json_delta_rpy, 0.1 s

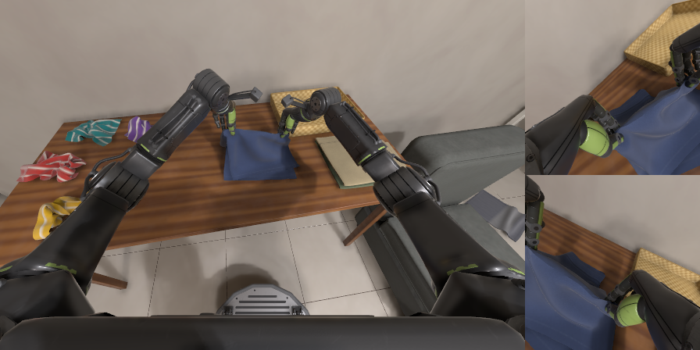R 657 -74 884, -9 30 -95, 97 25 -1, 0, tips 16 42 123, 22 55 127, 4 58 123, -12 51 122, -27 52 109. L 625 105 934, 0 0 -100, -100 -4 1, 1, tips 19 -31 124, 21 -48 125, 5 -46 124, -13 -47 122, -28 -49 109. Base. Head 0 52. Camera 100 0 1350, 61 0 -79, 0 -100 0

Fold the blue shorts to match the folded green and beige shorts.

{"right": {"thumb": {"thumb_x": 0.0, "thumb_y": -0.8, "thumb_z": 1.2}}, "left": {"grip": 0.00}}
